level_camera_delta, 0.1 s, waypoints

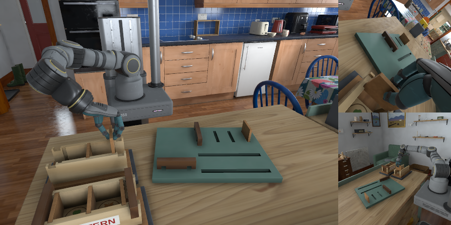R -163 314 487, 5 100 2, 96 -5 29, 3, tips 13 30 104, 18 46 105, 3 46 105. Base. Camera 444, 0 45 89, 100 0 0

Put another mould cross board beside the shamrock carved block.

R500504500500500501497t501512496i499492497m500495498 B500500500
